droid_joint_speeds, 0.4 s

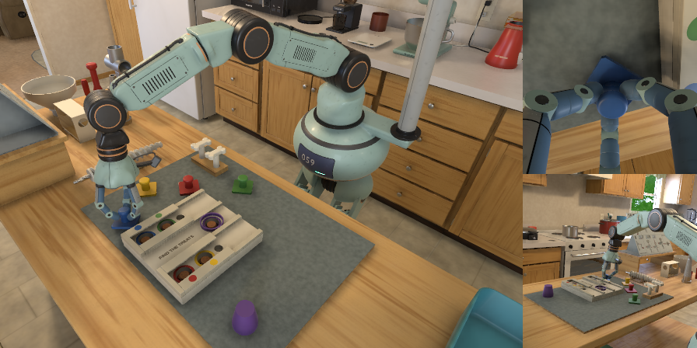R joints 13 55 51 10 62 -62, 666 -127 42, 11 10 -99, 70 70 15, 19, tips 0 -16 146, 17 10 146, -15 9 146. Torso joints 269. Base. Camera 894 508 626, -59 -53 -61, -68 73 3

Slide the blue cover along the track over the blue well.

[-0.03, -0.37, 0.42, 0.01, -0.08, 0.41, 0.97, 0.000, 0.000, 0.000, 0.000, 0.000, 0.000, 0.000, 0.000, 0.000, 0.000, 0.000, 0.000, 0.000]
